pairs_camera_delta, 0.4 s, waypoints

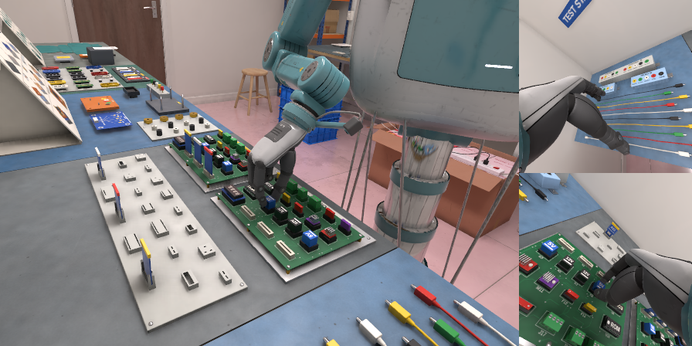R 15 44 602, -8 89 45, -84 18 -51, 3, tips 16 33 124, 17 57 126, 6 45 63. L 301 -38 212, -5 88 47, 40 -41 82, 96, tips 15 12 123, 21 -106 124, 4 -106 125. Base. Camera 356, 5 -88 -47

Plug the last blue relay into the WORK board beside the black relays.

R: position x=+1 y=+8 z=+6 grip=-3 thumb thumb_x=+3 thumb_y=+31 thumb_z=-14 index index_x=+5 index_y=-30 index_z=-17 middle middle_x=+0 middle_y=+0 middle_z=-1 | base forward=+0 left=+0 turn_left=+0.0
